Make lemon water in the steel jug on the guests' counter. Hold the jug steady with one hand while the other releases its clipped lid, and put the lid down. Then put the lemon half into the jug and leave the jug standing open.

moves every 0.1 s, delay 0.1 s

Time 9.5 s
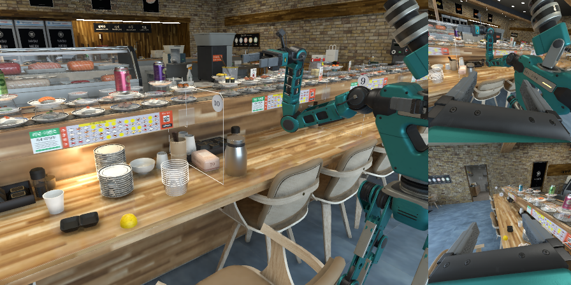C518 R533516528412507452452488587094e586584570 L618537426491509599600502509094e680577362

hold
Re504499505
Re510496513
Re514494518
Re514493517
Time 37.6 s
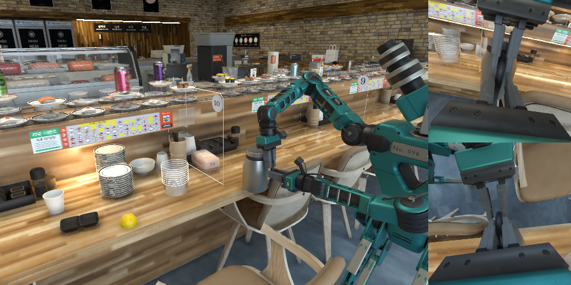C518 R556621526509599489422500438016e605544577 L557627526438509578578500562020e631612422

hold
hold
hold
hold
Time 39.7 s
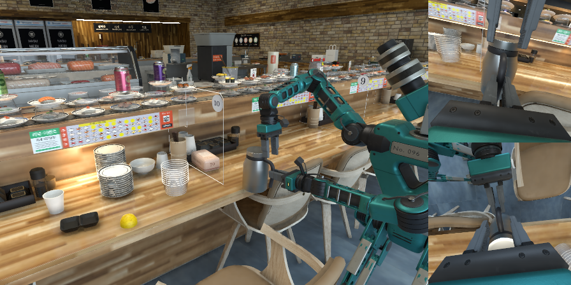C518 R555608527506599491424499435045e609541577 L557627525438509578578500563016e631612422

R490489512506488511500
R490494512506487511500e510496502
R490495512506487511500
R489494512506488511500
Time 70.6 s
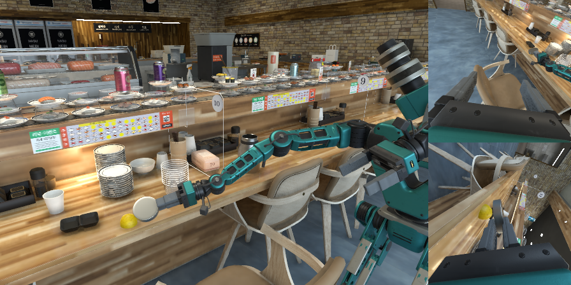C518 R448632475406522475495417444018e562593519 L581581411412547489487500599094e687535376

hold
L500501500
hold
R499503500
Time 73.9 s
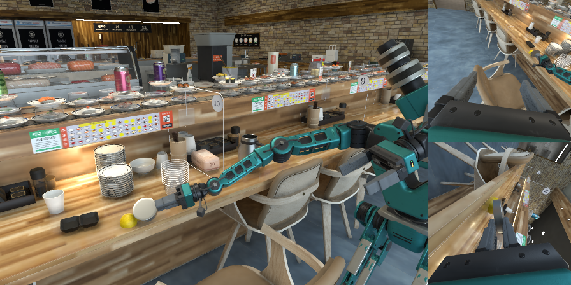C518 R446639483405522478494417444018e562599518 L581581411412547489487500599094e687536376

hold
R500499500 L500499500
R500495500e500495499 L500495500e500494500
R500489500e500489499 L500488500e500488500
R501483500e500483500 L501483500e500483500
R500479500e500478501 L500479500e500480500
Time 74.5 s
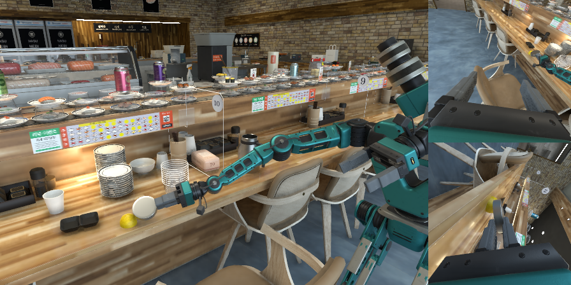C518 R446636483405522478494417444018e562596518 L581578411412547489487500599094e687533376

R500473500e499474503 L500474500e501478501
R500475500e499475503 L500475500e501478501
R500478501e500478501 L500479500e501479501
R500481499e500480500 L500481500e500480500
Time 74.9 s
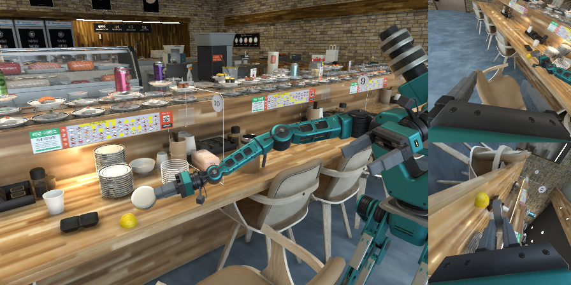C518 R446625483405522478494417444018e562586519 L581567411412547489487500599094e688523377

R500481500e500481500 L500481500e499481500
R500481500e500481500 L501481500e500481500
R500482500e500482500 L500482500e500481500
R500480500e500480501 L500480500e500481500
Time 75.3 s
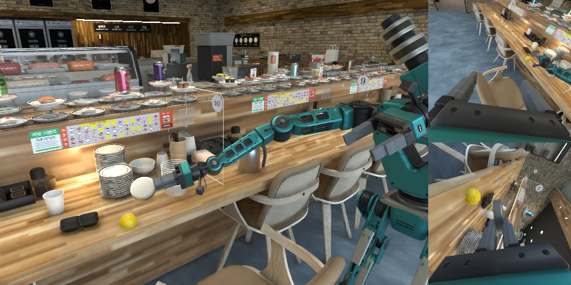C518 R446617483405522478494417444018e562577519 L581559411412547489487500599094e688515377

R500481500e500481500 L500481500e499481500
R500481500e500481500 L500481500e499481500
R501481499e500481500 L500482500e499481500
R500480500e500480500 L500481500e500480500
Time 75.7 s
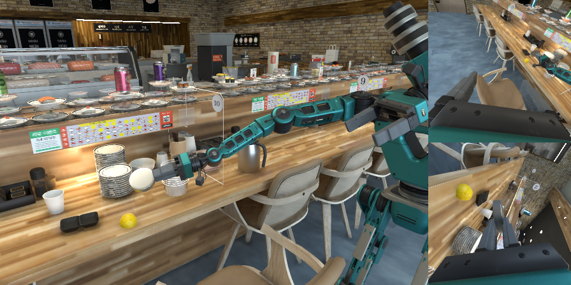C518 R446608483405522478494417444018e562569519 L581550411412547489487500599094e688506377

R500480500e500481500 L500480500e500480500
R500480500e500481500 L500480500e500480500
R500481501e500480500 L500480500e500480500
R500482500e500482499 L500483500e499481499
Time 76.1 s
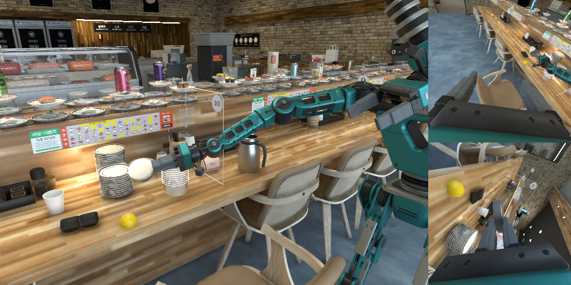C518 R446599483405522478494417444018e562560519 L581541411412547489487500599094e688497377

R500487499e501487497 L500487500e497483498
R500494500e501494497 L500494500e498490498
R500498500e500498500
Re500500501 L500500500
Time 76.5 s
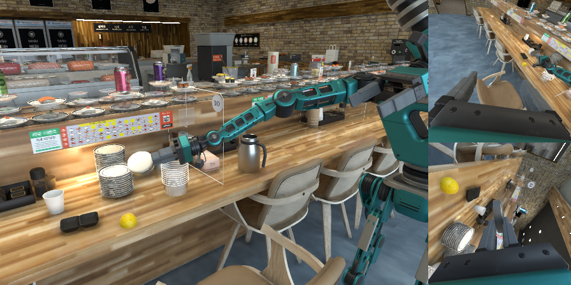C518 R446594483405523478494417444018e562554518 L581536411412547489487500599094e687490376

hold
hold
hold
R511506504497504500500
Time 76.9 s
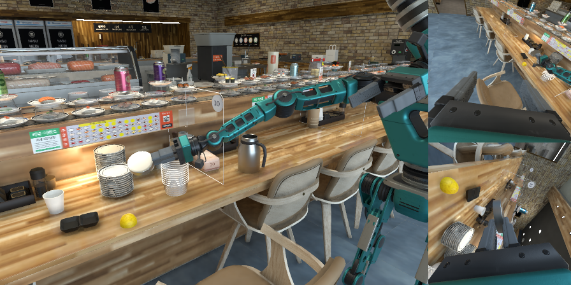C518 R446594483405522478494417444018e562554518 L581536411412547489487500599094e687490376

R524513509494507500500
R534518514493510500500
R540522516492512500500
R543524517491513500500
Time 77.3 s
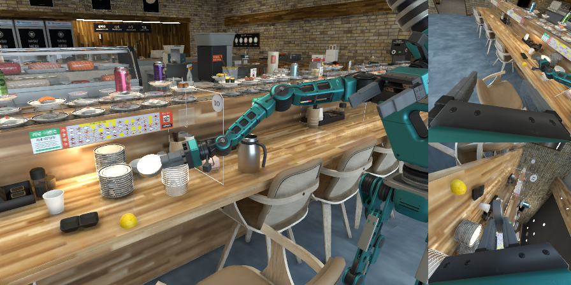C518 R455599486403521485489414451018e562550528 L581536411412547489487500599094e687490376

R543524517490513500500
R543524517490512501500
R543524517490513501500
R542525519490513500500
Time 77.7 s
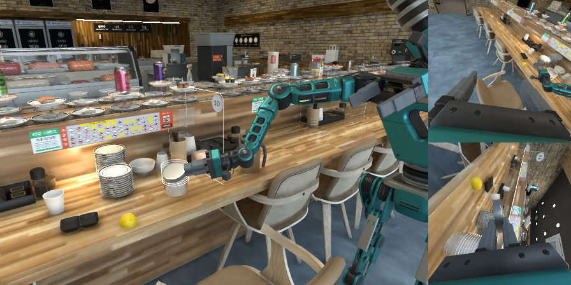C518 R474610494402520501481408467018e563551538 L581536411412547489487500599094e687490376

R541526521490513500500
R536527527490514501500
R531529534490514501500
R524529539490513501500
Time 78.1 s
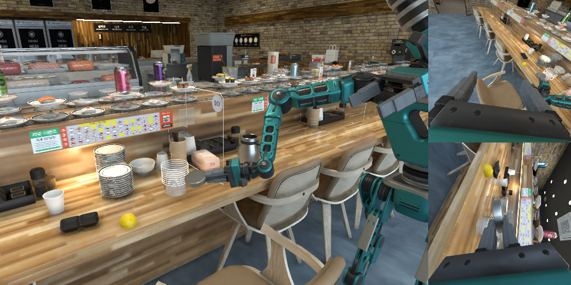C518 R492621503404521518476404485018e565557542 L581536411412547489487500599094e687490376

R517527542490513500500
R511525539492512500500
R508523531494509500500
R505518521496505500500
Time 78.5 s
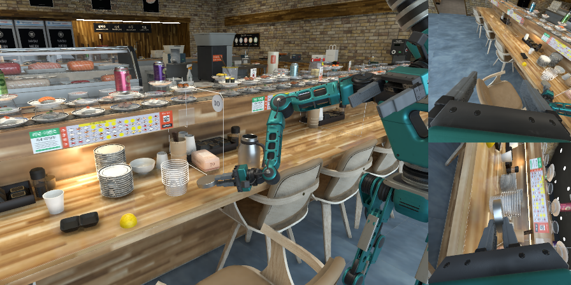C518 R501633521409524533476403504018e568563546 L581536411412547489487500599094e687490376

R501513511498503500500
R499512506499502500500
R498512503
R498513502e499506490
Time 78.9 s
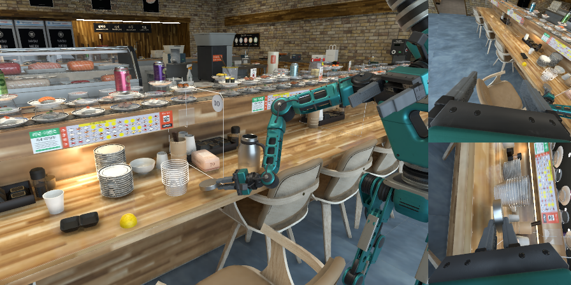C518 R502640527411526537476403510018e570567546 L581536411412547489487500599094e687490376

R498511501500500500512e499505491
R499506500
R500502500
hold
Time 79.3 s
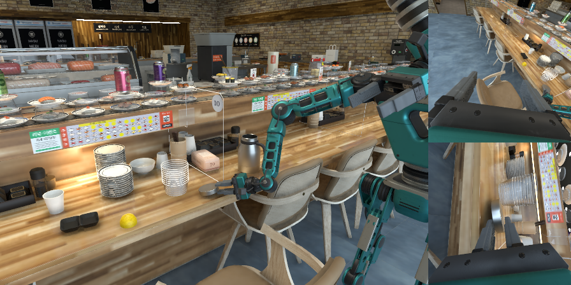C518 R501645528411526537476403510029e570569543 L581536411412547489487500599094e687491376

R500500500499500499500
R501502500497500493500
R503503499495500487500
R505502498494500485500
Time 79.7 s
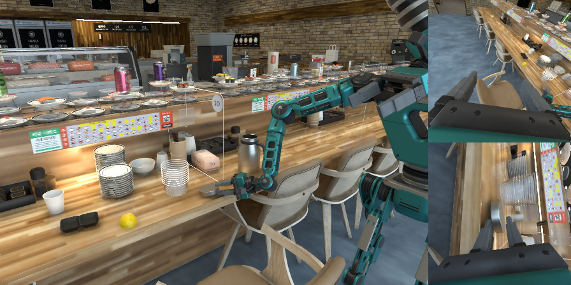C518 R501645528412530537472405512030e569568545 L581536411412547489487500599094e687491376

R508501497495500487500
R511497495497500492500
R512494494
R508496497
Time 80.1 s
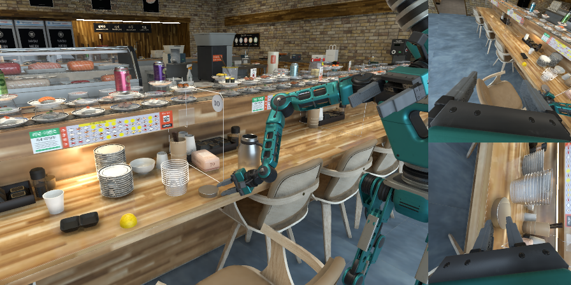C518 R505645526419548534455412518030e569562550 L581536411412547489487500599094e687491376

hold
hold
R503490500495505502509
R505479499491510504500
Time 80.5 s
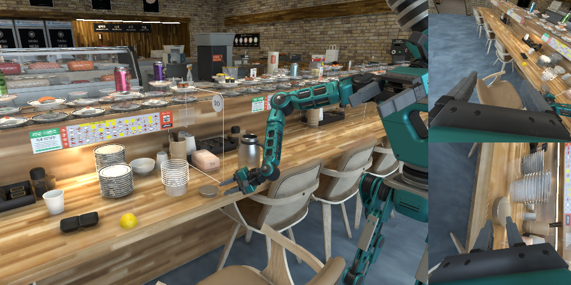C518 R507644525419549534455413519030e570561551 L581536411412547489487500599094e687491376

R506474499489512505500
R507474500489512504500
R507476502489512504500
R508478504489513505500
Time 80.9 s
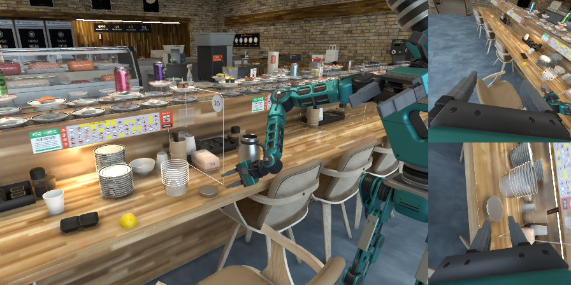C518 R510634525422549539465415539039e571558555 L581536411412547489487500599094e687491376

R510480506489513505500
R512481507488512505500
R513484510488513505500
R514486512489513504500
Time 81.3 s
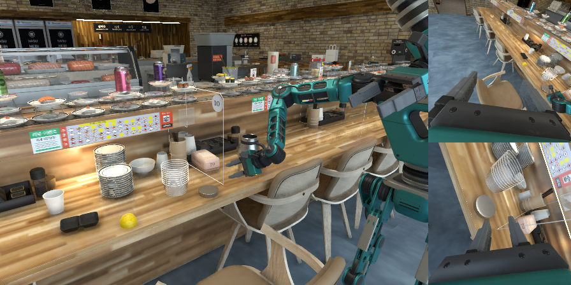C518 R514625527427551545481422559039e573554561 L581536411412547489487500599094e687491376

R515488514489512504500
R516490516489512505500
R518492518489513505500
R519493519489513504500
